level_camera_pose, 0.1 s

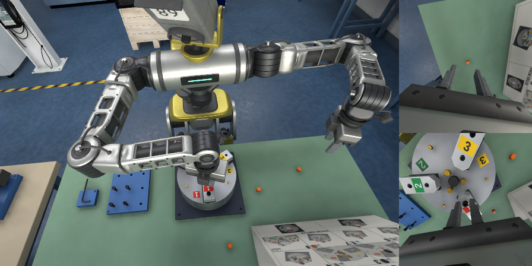R -9 609 249, 0 100 0, 97 0 -26, 20. L 392 576 356, 0 100 0, -28 0 -96, 42. Base. Camera 757, -5 81 58, 100 6 0
R498652312500600500597500474020 L598644339500600500472500404042 B500500500

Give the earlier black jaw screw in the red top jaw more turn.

R498653312500600500599500489000
